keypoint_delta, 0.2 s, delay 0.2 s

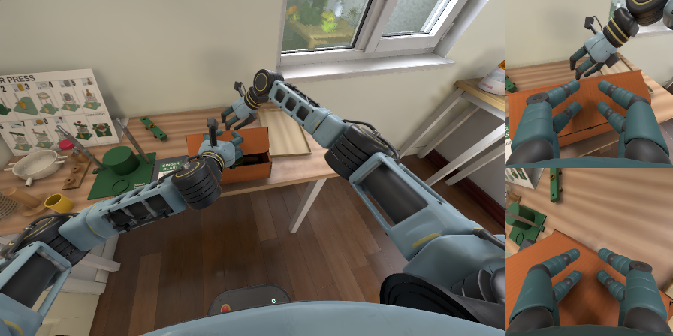R -82 418 542, -58 79 18, 69 37 62, 24, tips 19 -20 131, 19 21 131, -19 20 131, -19 -20 131. L -73 345 376, 11 36 92, 99 0 -12, 24, tips 19 20 131, 19 -20 131, -19 -20 131, -19 21 132. Base. Camera 566, 0 78 62, 100 0 0

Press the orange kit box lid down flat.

R499503495501502499499500502t500500500i500501499m500500500r500499500 L496550495497455512506455511i500500500m500498501r500500500 B500500500
